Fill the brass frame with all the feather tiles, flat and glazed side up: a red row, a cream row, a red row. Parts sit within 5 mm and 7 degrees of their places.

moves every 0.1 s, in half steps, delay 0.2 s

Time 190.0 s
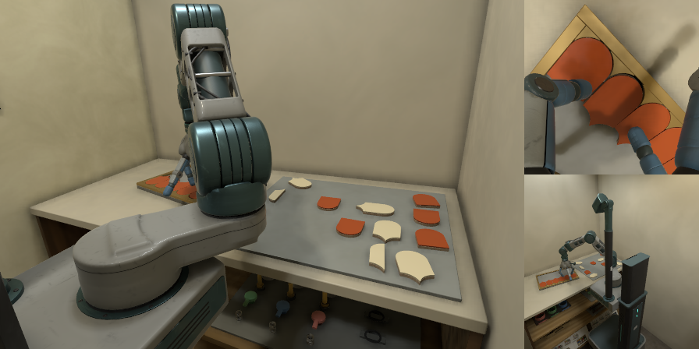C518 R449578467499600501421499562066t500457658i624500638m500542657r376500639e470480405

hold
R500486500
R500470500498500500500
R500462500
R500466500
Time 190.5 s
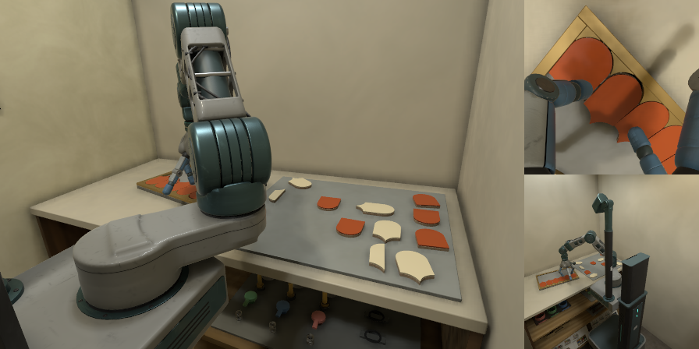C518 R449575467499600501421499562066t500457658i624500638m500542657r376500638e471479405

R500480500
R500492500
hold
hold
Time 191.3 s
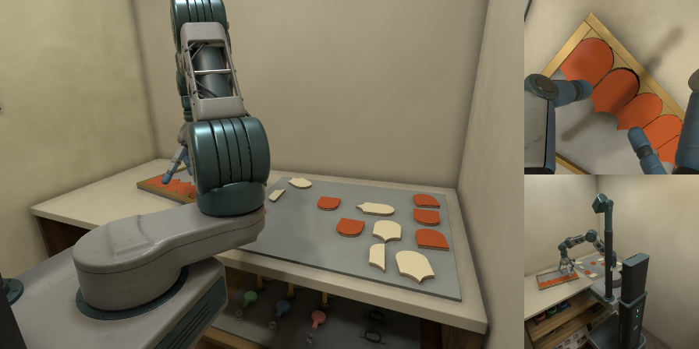C518 R451570466500600500422500563066t500457658i624500638m500542657r376500638e472478402

B469501452
B464502445
R500500498 B460502437
B458502432
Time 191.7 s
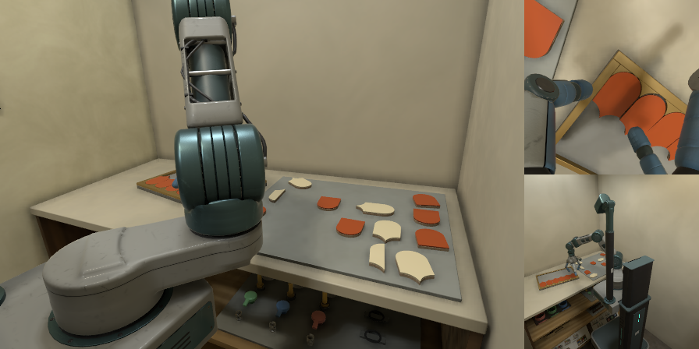C518 R468570448500600500435500576066t500457658i624500638m500542657r376500638e476478385

B458502431
B459502432
B462502437
B467502445
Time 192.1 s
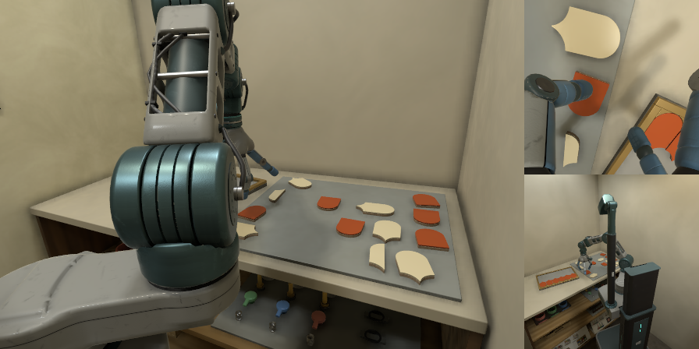C518 R481570427500600500451499587066t500457658i624500638m500542657r376500638e477478360

R500500502 B474501456
B481501469
R499500504498500500500 B489500482
R500500502 B495500496
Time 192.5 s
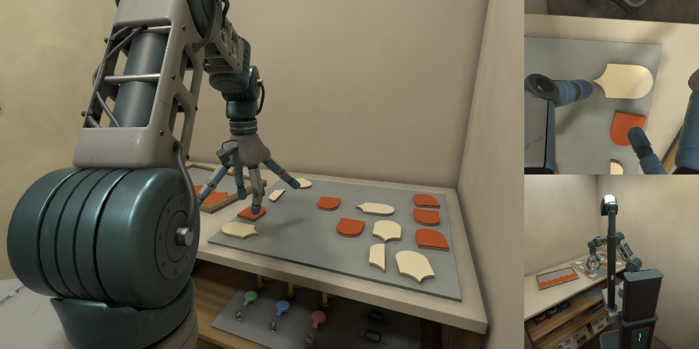C518 R488570410500600501463499593066t500457658i624500638m500542657r376500638e475478344

R499502504 B494500509
B488500522
B480499537
R496498499 B473499552
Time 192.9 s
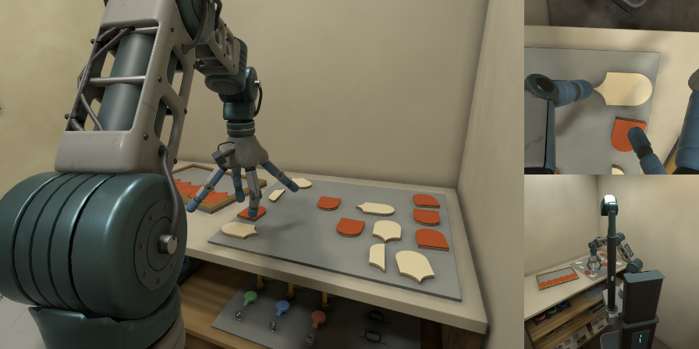C518 R483570409499600500462500592066t500457658i624500638m500542657r376500638e470478344

B467498562
R496498499 B463498570
B461497575
B460497576
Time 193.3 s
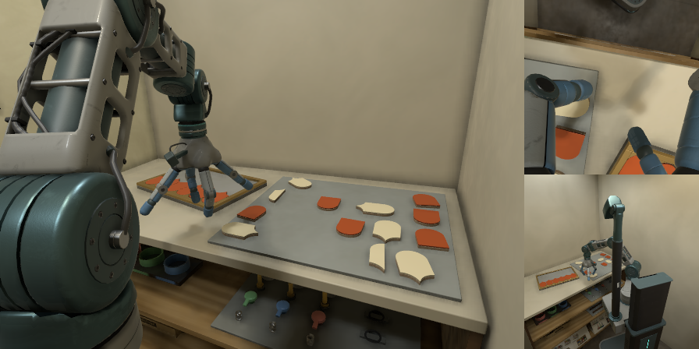C518 R445570411500600500444500583066t500457658i624500638m500542657r376500638e449478345

R500500500 B461497573
B464497567
B468497560
B473498548
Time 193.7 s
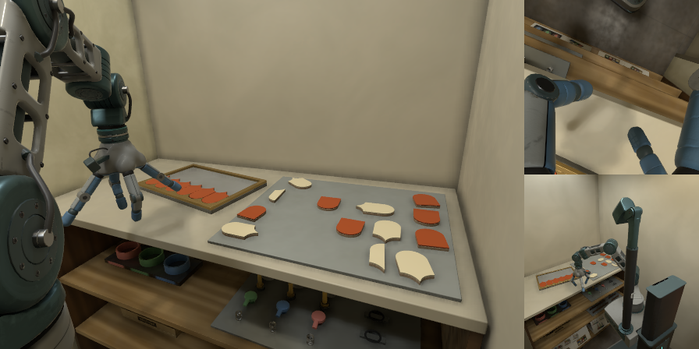C518 R409570407500600500429500570066t500457658i624500638m500542657r376500638e424478341

R504500501 B479498535
B487499521
R504502501 B495499508
R504502501e505506493 B506499500
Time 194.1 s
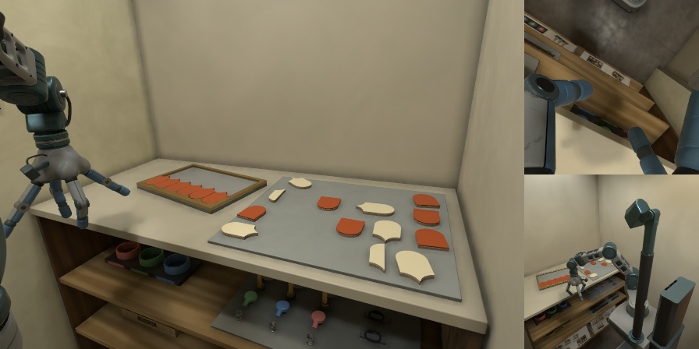C518 R389570400500600500421500561066t500457658i624500638m500542657r376500638e411478337

B518499499
B531499500
B542499502
B550499503
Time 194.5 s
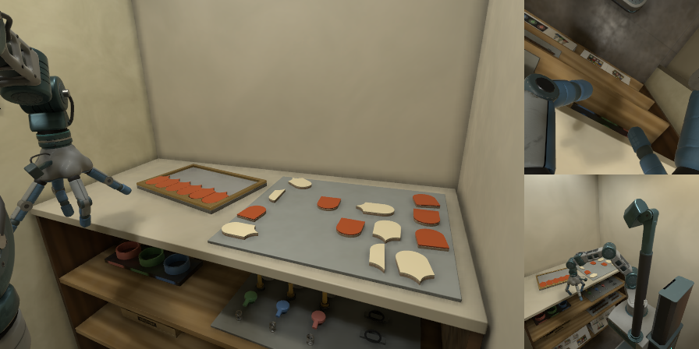C518 R394570409500600500421500562066t500457658i624500638m500542657r376500638e415479343

B556500504
B561500504
B562500502
B559500500
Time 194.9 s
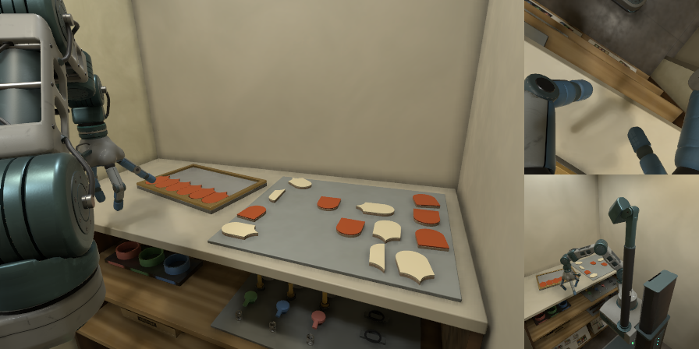C518 R405570432500600500421500561066t500457658i624500638m500542657r376500638e425479365

B554500501
B547500501
B537500501
B526500500
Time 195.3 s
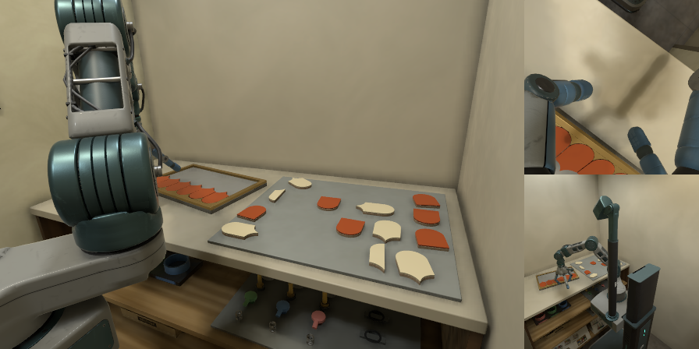C518 R414570451500600500421500561066t500457658i624500638m500542657r376500638e436479387

B513500500
hold
R498498498 B500500499
B501500498
